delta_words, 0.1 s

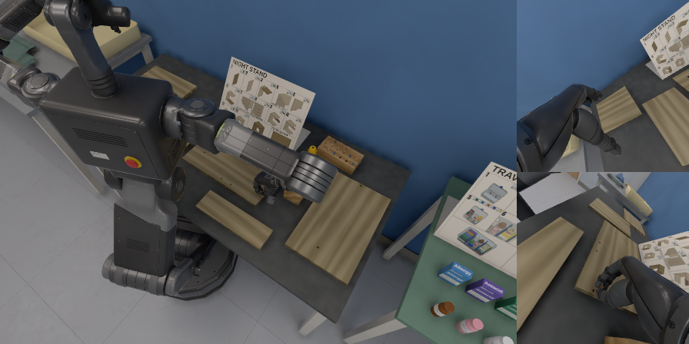R 16 1000 588, -10 100 2, -75 -9 65, 0, tips 15 41 123, 24 54 125, 6 55 124, -10 41 58, -22 42 52. L -550 601 998, 0 100 0, -55 0 -84, 96, tips 15 12 123, 21 -106 124, 4 -106 125, -13 -107 122, -28 -104 102. Base. Camera 1050, 0 83 56, 100 0 0

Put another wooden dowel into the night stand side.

R left 1 down 2 near 1 tipaway 0t501504499i500498499m500499500r500500500l500500500 L right 0t500500500i500500500m500500500l500500500 B500500500
